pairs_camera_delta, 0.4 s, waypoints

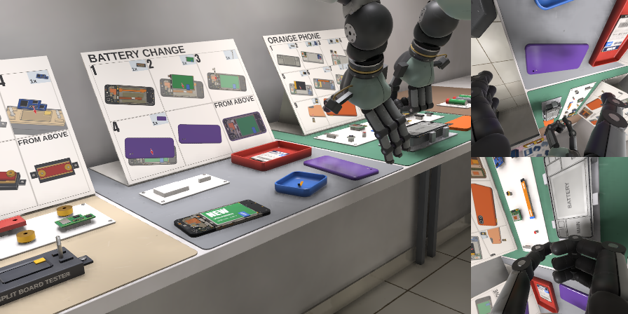R 381 -117 1159, -16 72 68, 48 66 -58, 0, tips 0 0 145, 23 11 108, 0 11 108, -23 11 108. L 248 -52 966, 13 70 70, -59 -51 62, 126, tips 0 92 134, 23 -91 136, 0 -90 136, -23 -90 136. Camera 318, -6 -96 -27

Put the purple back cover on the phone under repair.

R: position x=-1 y=+0 z=-1 rotation rx=+0.0 ry=+0.0 rz=+0.0 thumb thumb_x=+0 thumb_y=+0 thumb_z=+0 index index_x=+0 index_y=+0 index_z=+0 middle middle_x=+0 middle_y=+1 middle_z=+0 ring ring_x=+0 ring_y=+0 ring_z=+0 | L: position x=-17 y=+20 z=+33 rotation rx=-15.4 ry=+0.0 rz=+3.1 thumb thumb_x=+0 thumb_y=+0 thumb_z=+0 index index_x=+0 index_y=+1 index_z=-1 middle middle_x=+0 middle_y=+0 middle_z=+0 ring ring_x=+0 ring_y=+0 ring_z=+0
